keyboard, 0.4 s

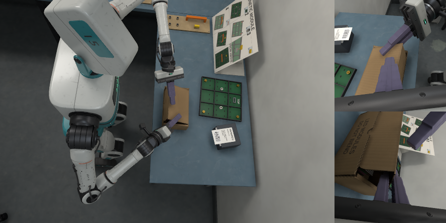R 193 1150 381, 63 33 70, 44 -90 3, 7. L 158 1090 440, 21 71 -68, -96 0 -30, 0. Base. Camera 1259, 11 94 33, 99 -12 0

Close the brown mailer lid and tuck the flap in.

R> x7 L> d11 f21 w3 e1
